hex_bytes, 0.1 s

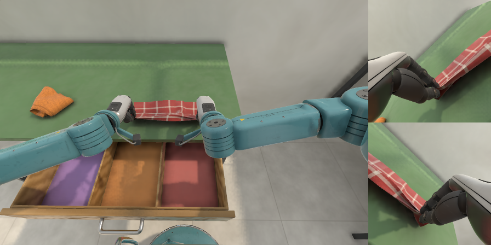R 58 443 346, 0 93 37, 1 -37 93, 0, tips 12 34 126, 21 46 124, 6 49 125. L -181 443 349, 1 93 37, -1 37 -93, 0, tips 16 -38 125, 22 -49 125, 3 -45 124. Base. Head 0 54. Camera 1286, 0 81 58, 100 0 0

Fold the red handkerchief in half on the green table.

8027A38287CE806802FE88008008008008008008008008008088608268538007FDFFF800800800800800800800800800800800800800800
